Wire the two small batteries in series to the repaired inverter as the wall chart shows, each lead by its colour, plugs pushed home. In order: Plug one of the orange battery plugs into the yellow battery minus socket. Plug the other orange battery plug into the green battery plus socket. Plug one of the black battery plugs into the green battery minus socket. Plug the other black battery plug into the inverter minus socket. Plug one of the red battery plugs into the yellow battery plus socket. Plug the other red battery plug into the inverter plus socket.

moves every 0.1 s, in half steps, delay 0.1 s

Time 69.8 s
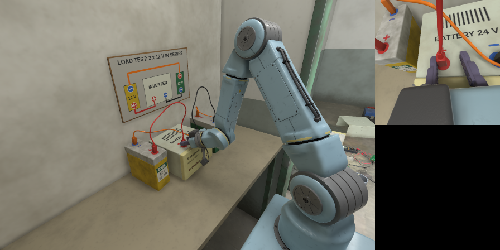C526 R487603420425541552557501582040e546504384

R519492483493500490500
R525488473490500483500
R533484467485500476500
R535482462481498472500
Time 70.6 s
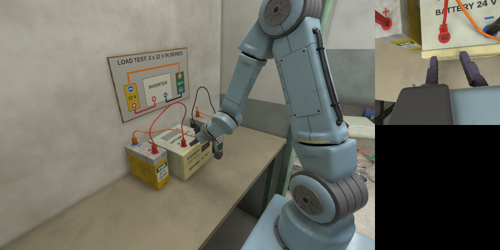C526 R498598408441570540557501582040e555490362

R527484468482500475500
R521488478486500480500
R516492486491500484500
R508496490
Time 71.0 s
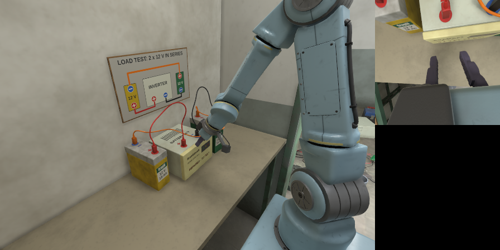C526 R504594401456584531557500582040e564486355

R502498495497500497500
hold
hold
hold
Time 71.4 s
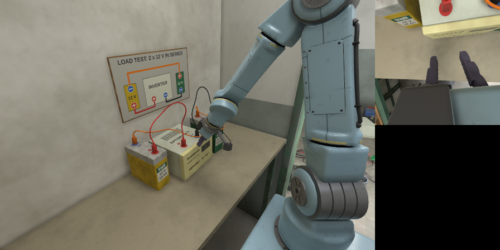C526 R505594400459587528557500582040e567486356

hold
hold
hold
hold
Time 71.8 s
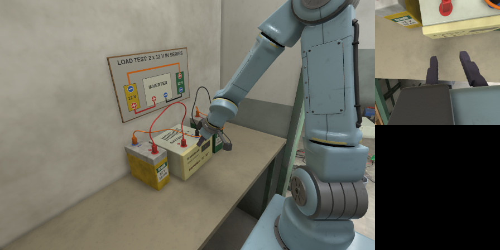C526 R505594400459587528557500582040e567486356

hold
hold
hold
